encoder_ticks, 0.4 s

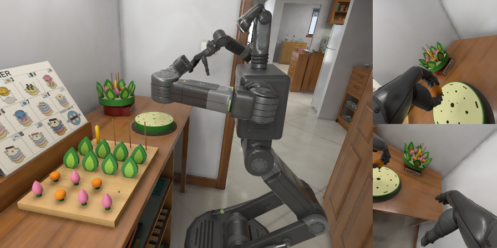R joints 79 109 -36 136 93 -90 52, 283 -414 273, 0 0 -100, 93 -37 0, 96, tips 15 -12 123, 21 106 124, 4 106 125, -13 107 122, -28 104 102. L joints 97 -5 -84 92 45 -81 73, 468 -204 190, 22 -9 -97, -88 41 -23, 22, tips 15 -27 124, 24 -65 125, 6 -65 125, -10 -43 56, -22 -42 51. Torso joints 248. Base. Camera 186 954 536, 10 -91 -40, -99 -13 5
2942,3287,1641,3597,3103,1027,2638,96,15,-12,123,21,106,124,4,106,125,-13,107,122,-28,104,102,3157,1990,1097,3091,2558,1131,2883,22,15,-27,124,24,-65,125,6,-65,125,-10,-43,56,-22,-42,51,248,0,0,2048

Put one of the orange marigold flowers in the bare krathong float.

2942,3286,1643,3598,3103,1026,2640,96,15,-12,123,21,106,124,4,106,125,-13,107,122,-28,104,102,3057,1945,1026,3021,2459,1241,2874,7,16,-40,121,23,-59,124,6,-58,123,-10,-43,56,-21,-41,51,248,0,0,2048
